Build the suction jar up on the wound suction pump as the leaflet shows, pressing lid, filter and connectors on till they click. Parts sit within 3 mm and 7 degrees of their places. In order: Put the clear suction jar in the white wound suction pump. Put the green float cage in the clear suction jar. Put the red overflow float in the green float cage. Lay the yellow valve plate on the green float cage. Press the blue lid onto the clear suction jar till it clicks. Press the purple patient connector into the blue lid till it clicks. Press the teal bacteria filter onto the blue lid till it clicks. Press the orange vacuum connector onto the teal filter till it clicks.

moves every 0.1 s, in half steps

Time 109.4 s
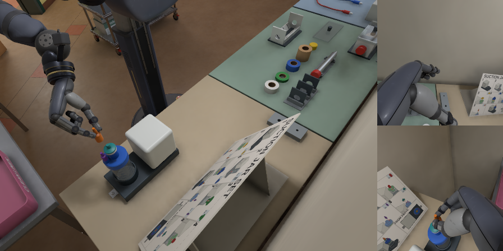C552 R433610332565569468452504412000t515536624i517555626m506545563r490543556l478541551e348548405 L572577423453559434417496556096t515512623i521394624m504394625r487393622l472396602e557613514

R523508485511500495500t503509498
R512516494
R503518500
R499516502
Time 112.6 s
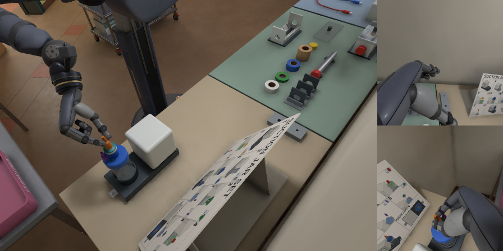C552 R436615330566569471452509413000t515535625i516555626m506545563r490543556l478541551e350551400 L572577423453559434417496556096t515512623i521394624m504394625r487393622l472396602e557612514

R499498502500504500500
R499500502500506500500
R500502500500508500500
R500502500500508500500
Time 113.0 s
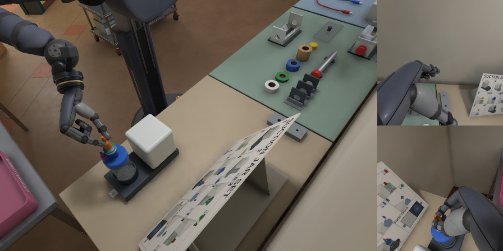C552 R436616330565569468448509415000t515535625i516555626m506545563r490543556l478541551e351552399 L572577423453559434417496556096t515512623i521394624m504394625r487393622l472396602e557612514

R500504500
R500506500t503509497i502490496
Rt503510497
hold
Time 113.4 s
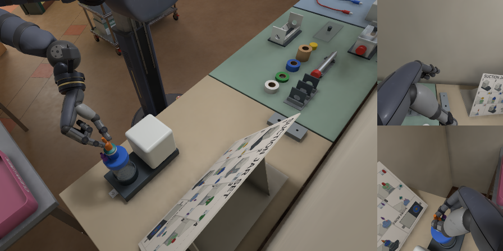C552 R436617330564569468447509416000t516535625i517554625m506545563r490543556l478541551e351552398 L572577423453559434417496556096t515512623i521394624m504394625r487393622l472396602e557612514

hold
hold
R500496500i501490496
Rt502511496
hold
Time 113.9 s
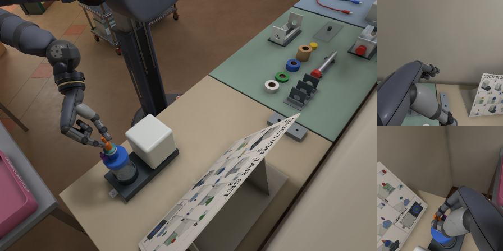C552 R436616330564569468447509416000t516535625i516554625m506545563r490543556l478541551e351552398 L572577423453559434417496556096t515512623i521394624m504394625r487393622l472396602e557612514

R500500500
R500502500
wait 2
R499500502
hold
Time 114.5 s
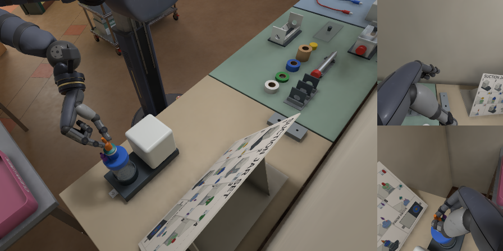C552 R436617330564569467447509416000t516534624i516554625m506545563r490543556l478541551e351552398 L573577423453559434417496556096t515512623i521394624m504394625r487393622l472396602e557612514

hold
R500496500
R500492500
R500492500
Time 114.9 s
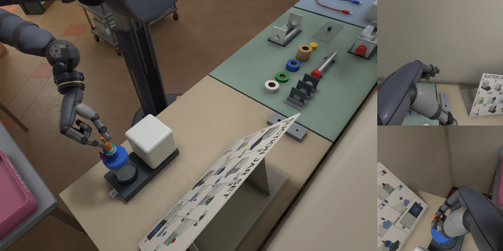C552 R436616330564569468447509416000t516535624i516554625m506545563r490543556l478541551e351552398 L572577422453559434417496556096t515512623i521394624m504394625r487393622l472396602e557613514

R498494499
R498496499
R498498499
hold
R500502500
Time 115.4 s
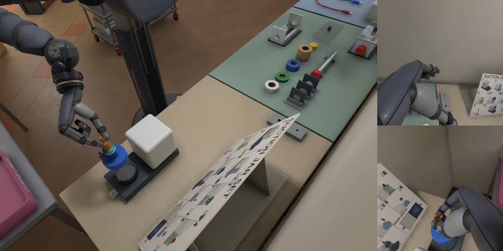C552 R436615329564569468447509416000t516535624i516554625m506545563r490543556l478541551e351552398 L572577423453559434417496556096t515512623i521394624m504394625r487393622l472396602e557613514

R499504502
R499506502
R500504500
R502502501
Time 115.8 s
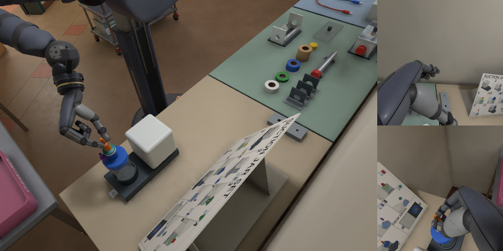C552 R435616329564570468447509416000t516535624i516554625m506545563r490543556l478541551e351552398 L572577423453559434417496556096t515512623i521394624m504394625r487393622l472396602e557613514

Rt503511497
hold
R500500500
hold
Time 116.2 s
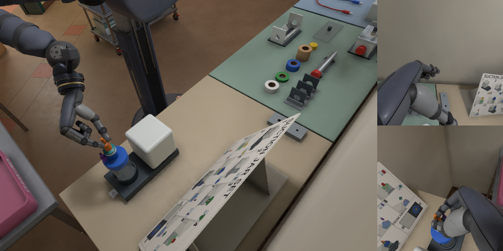C552 R436617329564569468447509415000t516534625i516554625m506545563r490543556l478541551e351552398 L572577423453559434417496556096t515512623i521394624m504394625r487393622l472396602e557613514

hold
R500496500
R499492502499500502500
R500492503495498504500
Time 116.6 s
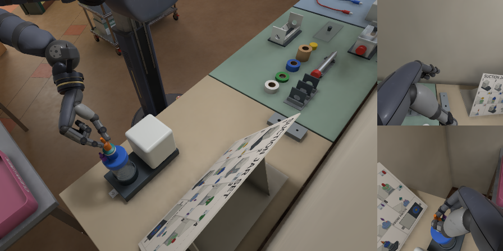C552 R436616329564570467447508415000t517534625i516554625m506545563r490543556l478541551e351552398 L572577422453559434417496556096t515512623i521394624m504394625r487393622l472396602e557613514

R500494503493496507500
R503496502491496509500
R503498502490496510500
R503500502491498509500
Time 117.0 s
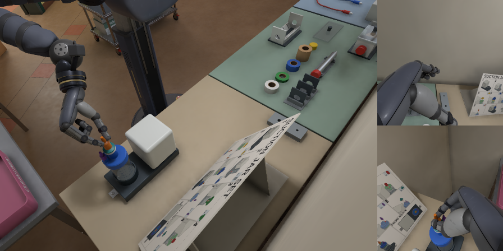C552 R436615330560572464450499414000t517535625i516554625m506545563r490543556l478541551e351552397 L573577423453559434417496556096t515512623i521394624m504394625r487393622l472396602e557613514

R500500503494498505500t502512497i502488496
R499502502495498504500
R499502502497500500500
R500504500t501512496
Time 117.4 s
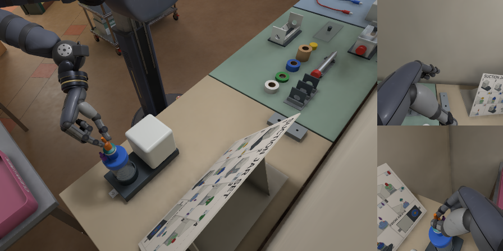C552 R436616330559572462450496413000t518535625i516554626m506545563r490543556l478541551e352553397 L572577423453559434417496556096t515512623i521394624m504394625r487393622l472396602e557613514

R500504500
hold
hold
R500498503500498500500
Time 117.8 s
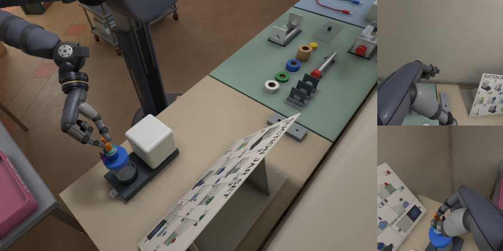C552 R436616330559571463450496413000t518535625i516554626m506545563r490543556l478541551e352553397 L572577423453559434417496556096t515512623i521394624m504394625r487393622l472396602e557613514

R500498503500496500500
R500500503500494500500
R499500502500492500500
R497498500500490500500
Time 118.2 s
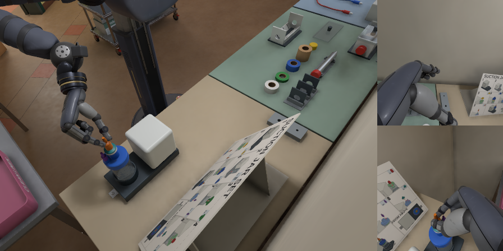C552 R436617330561572466455496411000t518535625i516554626m506545563r490543556l478541551e351552398 L573577423453559434417496556096t515512623i521394624m504394625r487393622l472396602e557613514

R497498500500490500500t500511496i502488495
hold
hold
hold
R500500500t500509498i501491497
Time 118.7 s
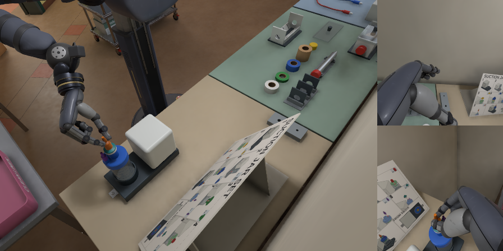C552 R436617330562572468458496409000t517534625i516554625m506545563r490543556l478541551e351551399 L573577423453559434417496556096t515512623i521394624m504394625r487393622l472396602e557613514

Rt500503499i500497499
Rt500499500i500501500
Rt500498500i500502500
Rt500497500i500503500
Rt500496500i499504500
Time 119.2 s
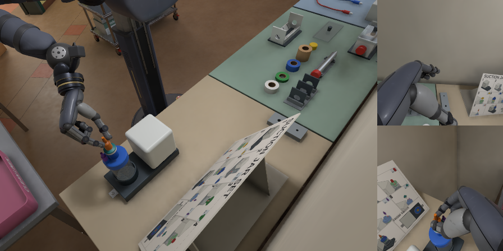C552 R436616330562571468458496409004t517532625i516557625m506545563r490543556l478541551e351551399 L572577423453559434417496556096t515512623i521394624m504394625r487393622l472396602e557613514

Rt499490500i499513500m500498503r500500503l500500503
Rt499493500m500499507r500499504l500499503
Rt498496500m500500506r500498507l501498506
Rm500500503r500499504l500499504
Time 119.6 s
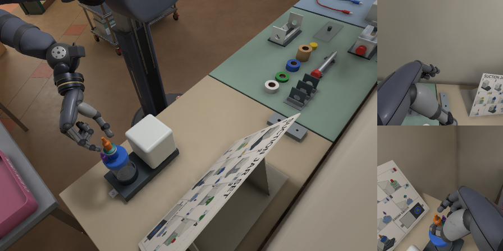C552 R436616330562571468458496409017t516524625i515569626m506544569r490541562l479540556e351551399 L572577423453559434417496556096t515512623i521394624m504394625r487393622l472396602e557613514

Rm500500502r500501503l500500503
Rm500500502r500500502l500500502
R500498500m500500502
R499488502m500500502
R496478502m500500502r500499502l500500501
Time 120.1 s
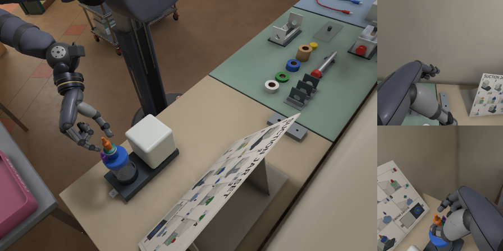C552 R436616330562571468458496409017t515524625i515569626m506543571r490541564l478539558e350551399 L573577423453559434417496556096t515512623i521394624m504394625r487393622l472396602e557613514

R492468504m500500502
R483464507500498500500m500500502
R460462515
R437462526500496500500
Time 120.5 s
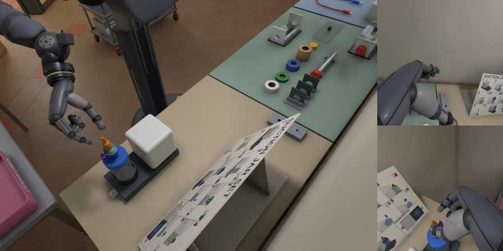C552 R431609332562572468458496409017t515524625i515569626m506543573r490540566l478540559e348545407 L573577422453559434417496556096t515512623i521394624m504394625r487393622l472396602e557613514

R427464536500498500500
R431470541500502500500
R451478534
R472488522
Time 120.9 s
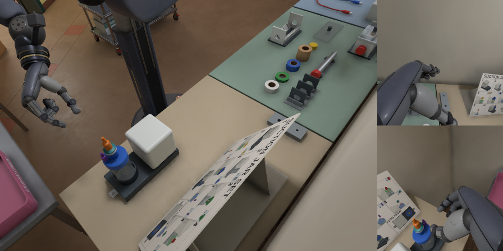C552 R418602340562571468458495409017t515524625i515569626m506543574r490540566l478540559e344536426 L572577423453559434417496556096t515512623i521394624m504394625r487393622l472396602e557613514

R489496509
hold
hold
hold
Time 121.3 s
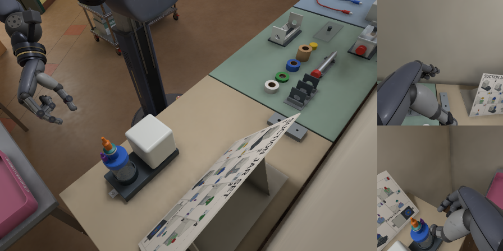C552 R416601341562572468458496409017t515524625i515569626m506543574r490540566l478540559e344535429 L572577423453559434417496556096t515512623i521394624m504394625r487393622l472396602e557613514

hold
hold
hold
hold
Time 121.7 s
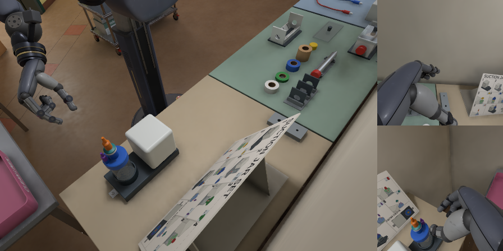C552 R416601341562572468458496409017t515524625i515569626m506543574r490540566l478540559e344535429 L573577423453559434417496556096t515512623i521394624m504394625r487393622l472396602e557613514

hold
hold
hold
hold
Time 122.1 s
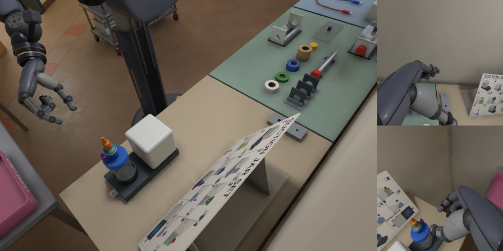C552 R416601341562572468458496409017t515524625i515569626m506543574r490540566l478540559e344535429 L572577423453559434417496556096t515512623i521394624m504394625r487393622l472396602e557613514

done
